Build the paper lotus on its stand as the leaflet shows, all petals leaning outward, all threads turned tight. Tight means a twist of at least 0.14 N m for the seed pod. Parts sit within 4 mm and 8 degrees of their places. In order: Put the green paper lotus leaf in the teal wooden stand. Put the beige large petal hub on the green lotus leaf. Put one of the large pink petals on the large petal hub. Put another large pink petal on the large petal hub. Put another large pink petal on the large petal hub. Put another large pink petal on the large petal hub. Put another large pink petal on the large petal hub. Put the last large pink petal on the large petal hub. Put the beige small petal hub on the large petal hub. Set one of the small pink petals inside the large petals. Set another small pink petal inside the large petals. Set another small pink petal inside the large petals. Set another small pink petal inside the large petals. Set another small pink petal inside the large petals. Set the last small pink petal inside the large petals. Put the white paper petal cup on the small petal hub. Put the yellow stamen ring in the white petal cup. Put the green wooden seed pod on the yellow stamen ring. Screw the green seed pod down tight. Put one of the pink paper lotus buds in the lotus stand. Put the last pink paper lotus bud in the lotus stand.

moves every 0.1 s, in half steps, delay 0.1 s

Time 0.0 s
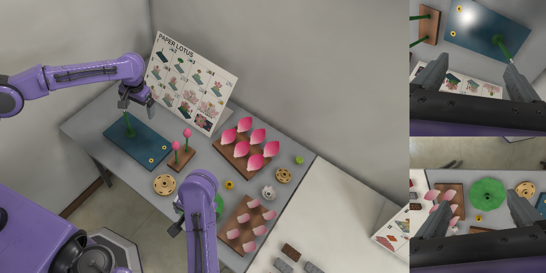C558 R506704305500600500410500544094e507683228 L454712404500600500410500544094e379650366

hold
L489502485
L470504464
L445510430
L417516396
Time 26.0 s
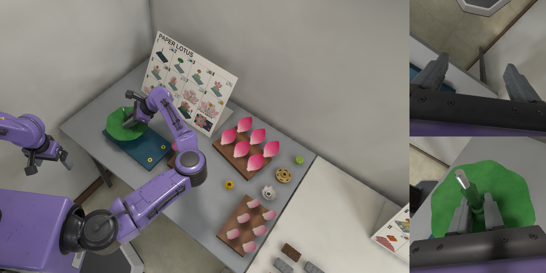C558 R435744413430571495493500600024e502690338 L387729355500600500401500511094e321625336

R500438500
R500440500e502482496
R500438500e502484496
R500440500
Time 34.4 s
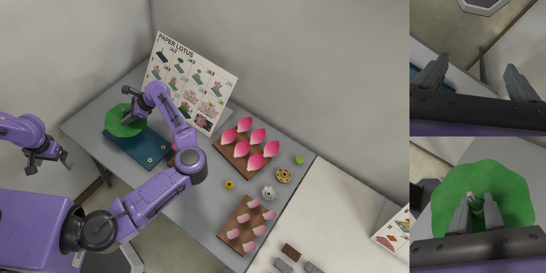C558 R435738412433574495493500600024e503686338 L387729355500600500401500511094e321625336

R500440500
R500440500
R500440500
R500440500
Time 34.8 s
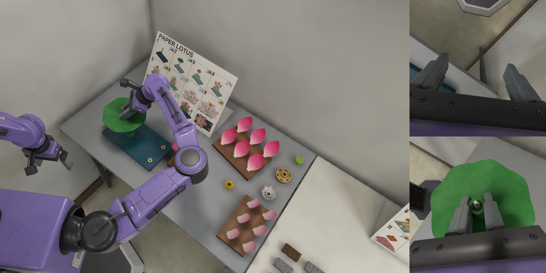C558 R435728412433574495493500600024e503683337 L387729355500600500401500511094e321625336

R498440500
R498442500
R498444500e496484502
R500460500
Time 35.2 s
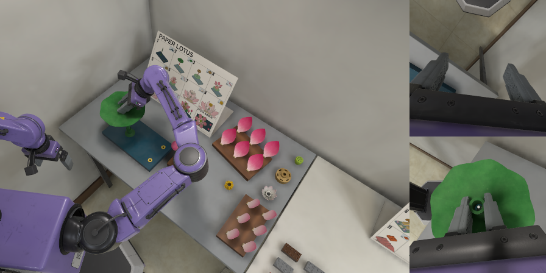C558 R435719412433574495493500600024e502679337 L387729355500600500401500511094e321625336

R500476500498500500500
hold
R500498500
hold
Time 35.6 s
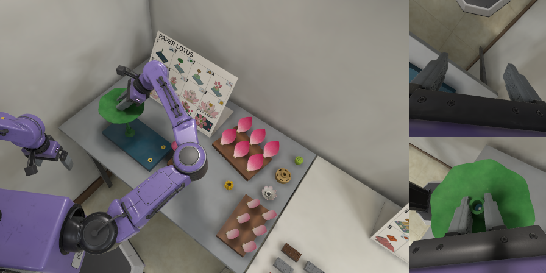C558 R435715412433574495493501600024e502678337 L387729355500600500401500511094e321625336

hold
R500502498502500500500
R500504500
R500516500
R500530500
R500542500
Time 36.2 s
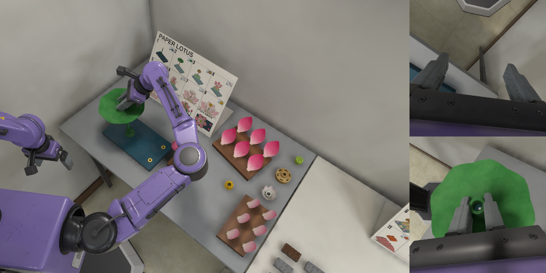C558 R435716412433574495493500600024e502678337 L387729355500600500401500511094e321625336

R500548500
R500556500
R500566498
R498578498e504534500
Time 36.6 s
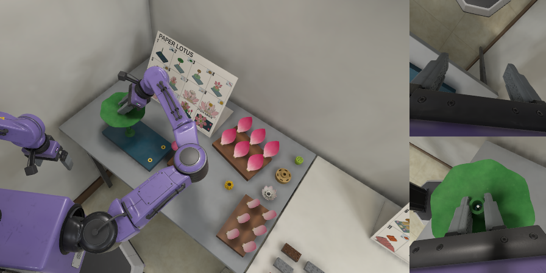C558 R435722412433574495493500600024e502681337 L387729355500600500401500511094e321625336

R500588500
R500598500
R500600500
R500596498
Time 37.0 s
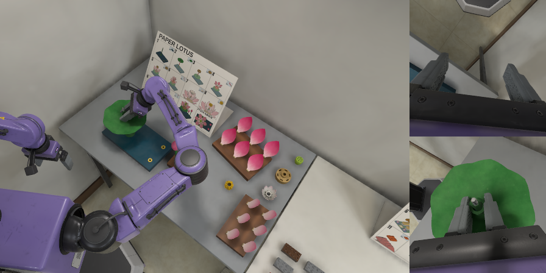C558 R435735412433574495493500600024e503686338 L387729355500600500401500511094e321625336

R500586498
R500560498
Re498518502
hold
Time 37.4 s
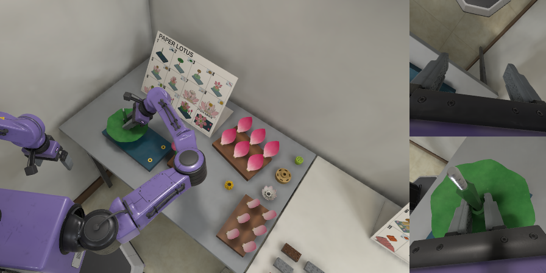C558 R435749412432574495493500600024e502690339 L387729356500600500401500511094e321625336

hold
hold
hold
R498504500
R498506500
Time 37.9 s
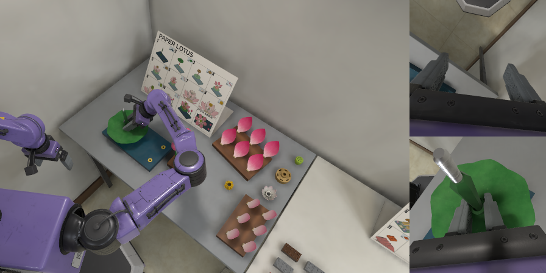C558 R435751412433574495493500600024e502692339 L387729356500600500401500511094e321625336

R498508500
hold
R500502500
hold
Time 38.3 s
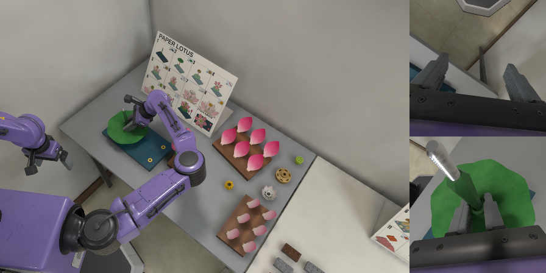C558 R434752412433574495493500600024e502692339 L387729355500600500401500511094e321625336

hold
R500500500500500500510
hold
hold
hold
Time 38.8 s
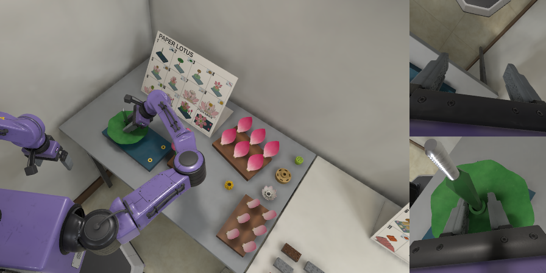C558 R435752412433574495493500600034e502692339 L387729355500600500401500511094e321625336

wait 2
R516482501
R534462502
R550440504
R558424498
R560408478500500498500e531472456
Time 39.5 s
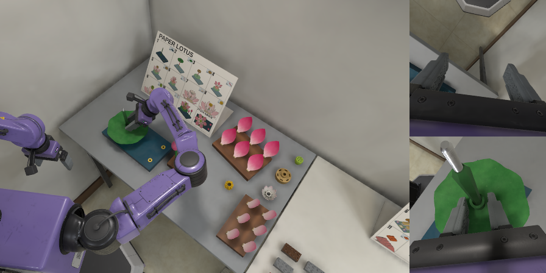C558 R438748413433574495493500600034e503690338 L387729356500600500401500511094e321625336

R561392454
R567386425500500496500
R575386399500500496540
R583396381500500496540
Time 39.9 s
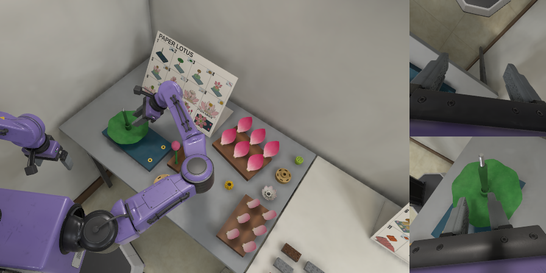C558 R448733408433574496494500600034e508685330 L387729356500600500401500511094e321625336

R585408370500500496540
R590428360498498494531
R590446354498498494500
R593476350498498494500
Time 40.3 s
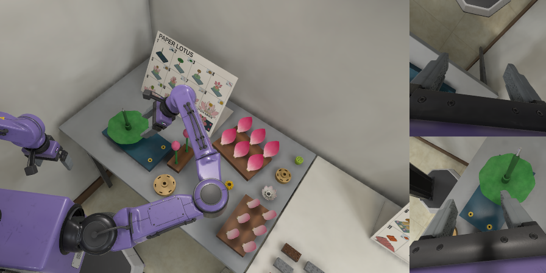C558 R461717389435576497494499600085e517683310 L387729355500600500401500511094e321625336

R591508352
R582554365498498496500
R568594385498498496500
R550632415e485538403
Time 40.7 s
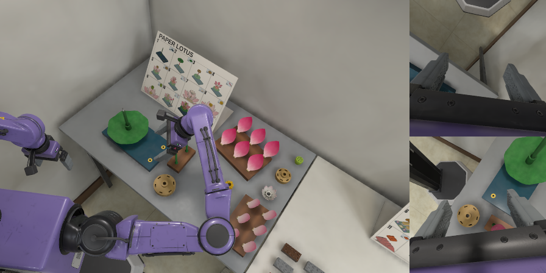C558 R475716367437578497494499600094e519691287 L387729355500600500401500511094e321625336

R532658442e485526431
R518670467
R509670483
R505648492
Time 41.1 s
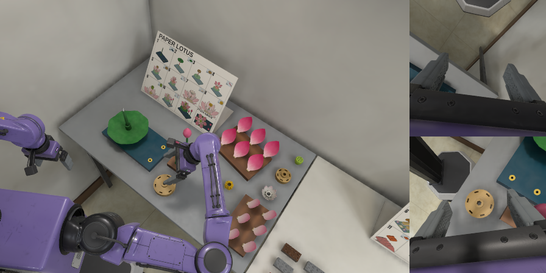C558 R481738356438578496493499600094e517696274 L387729355500600500401500511094e321625336

R502618496
R500574498
R500538498
R500514500
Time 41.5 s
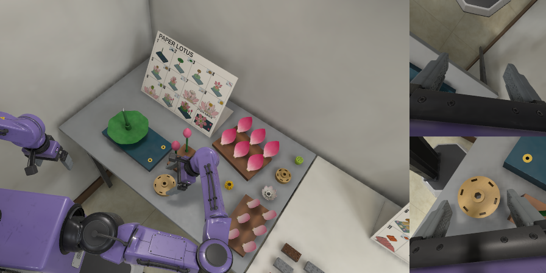C558 R482758355438578496493500600094e518696275 L387729356500600500401500511094e321625336

R500504500500500498500
hold
hold
R490516499
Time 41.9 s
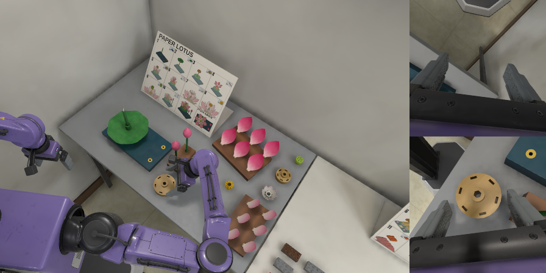C558 R482760355439579496493500600094e518696276 L387729355500600500401500511094e321625336

R480532501
R470544500
R466544500
R474532498
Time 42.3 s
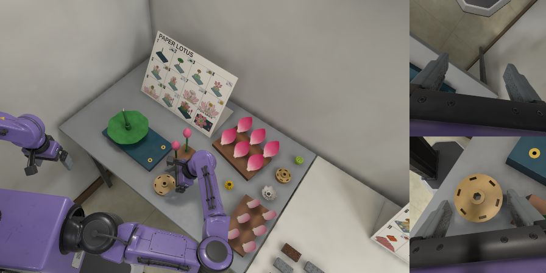C558 R480764355439579496493500600094e518696277 L387729355500600500401500511094e321625336

hold
R494508500
hold
hold
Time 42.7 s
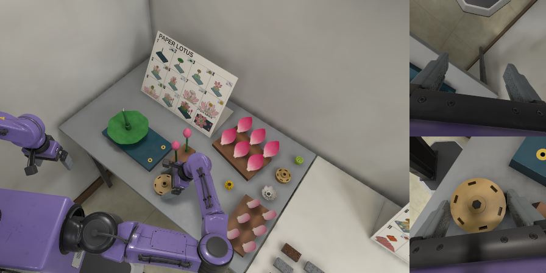C558 R476768355439579496493500600094e518696278 L387729355500600500401500511094e321625336

R500500500500500500495
hold
hold
R500500500500500500495
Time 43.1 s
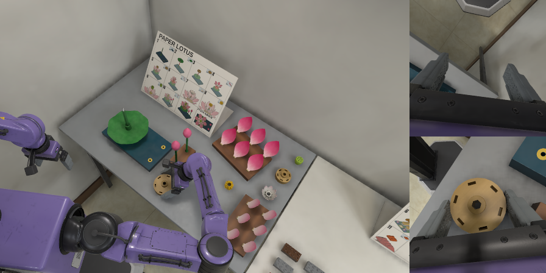C558 R476768355439579496493500600089e518696278 L387729355500600500401500511094e321625336

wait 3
R500500500500500500495
hold
hold
R500470500
R500436500
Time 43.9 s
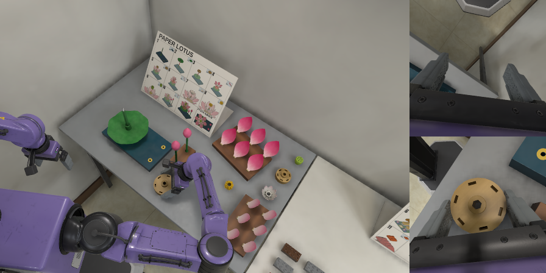C558 R476768355439579496493500600087e518696279 L387729355500600500401500511094e321625336

R500384500
R498348502
R487326517
R473322536500496500500
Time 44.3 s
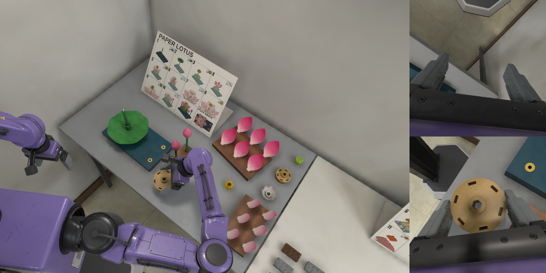C558 R477754355439579496493500600087e517697275 L387729355500600500401500511094e321625336

R451334565500492500500
R433350592500488500500
R416372614500486502500
R403392629500486502500
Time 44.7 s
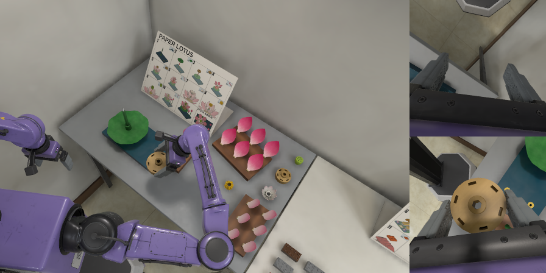C558 R471729362440579494490500600087e519692283 L387729355500600500401500511094e321625336

R396412639500486502500
R391428647502486500500
R389446651502486500500e429436677
R387462652502484500500e410450672
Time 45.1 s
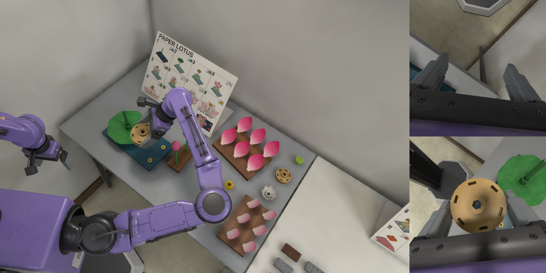C558 R457713383440579489482501598087e516680310 L387729355500600500401500511094e321625336

R392484645502486500500e399470659
R403504628502488500500
R431528591502492500500
R458542555
